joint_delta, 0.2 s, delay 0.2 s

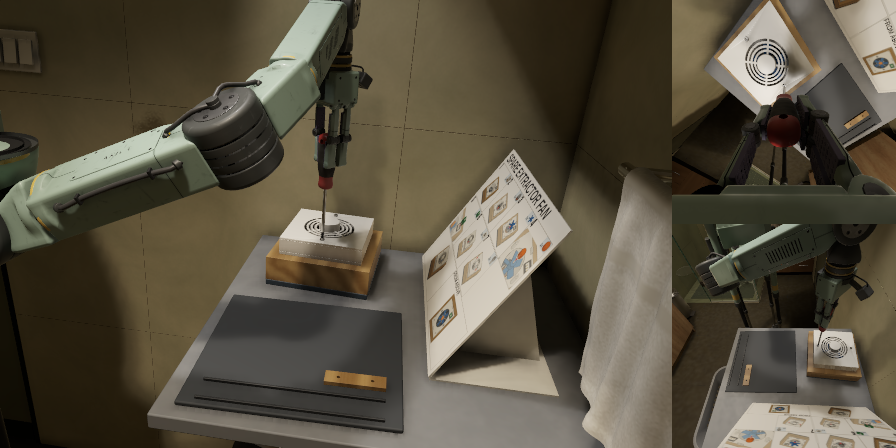R joints 26 112 -69 81 -70 112 37, 718 158 264, 0 0 -100, 43 -90 0, 31. Torso joints 578. Base. Camera 496 -749 522, 24 89 -39, 97 -23 7

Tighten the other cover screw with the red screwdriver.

R510520471501525474744489 B500500500
